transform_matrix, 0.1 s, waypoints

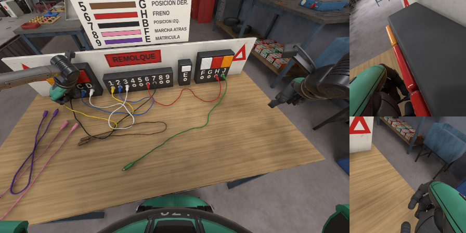R 436 -345 138, 20 16 -97, 64 -77 0, 13, tips 17 27 106, 18 67 108, 6 43 74, -10 40 66, -22 39 60. L 560 483 33, 24 4 -97, 18 -98 0, 4, tips 18 -33 107, 18 -61 108, 6 -44 73, -10 -41 65, -21 -39 59. Base. Head 0 46. Camera 128 0 451, 61 0 -79, 0 -100 0
right matrix: 0.741 0.641 0.200 0.436 0.619 -0.768 0.164 -0.345 0.259 0.002 -0.966 0.138; gripper: 0.013; thumb: 0.017 0.027 0.106; index: 0.018 0.067 0.108; middle: 0.006 0.043 0.074; ring: -0.010 0.040 0.066; little: -0.022 0.039 0.060
left matrix: 0.953 0.181 0.244 0.560 0.175 -0.984 0.043 0.483 0.248 0.002 -0.969 0.033; gripper: 0.004; thumb: 0.018 -0.033 0.107; index: 0.018 -0.061 0.108; middle: 0.006 -0.044 0.073; ring: -0.010 -0.041 0.065; little: -0.021 -0.039 0.059
base: 0.000 0.000 0.000
head: 0.000 0.799

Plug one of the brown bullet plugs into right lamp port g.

right matrix: 0.742 0.639 0.200 0.437 0.618 -0.769 0.163 -0.344 0.258 0.002 -0.966 0.138; thumb: 0.016 0.027 0.106; middle: 0.006 0.043 0.073; little: -0.021 0.039 0.060
left matrix: 0.951 0.181 0.249 0.545 0.176 -0.984 0.042 0.478 0.253 0.004 -0.968 0.058; thumb: 0.018 -0.034 0.106; index: 0.018 -0.060 0.108; middle: 0.006 -0.044 0.074; ring: -0.010 -0.041 0.066
base: 0.000 0.000 -0.001
head: 0.006 0.792
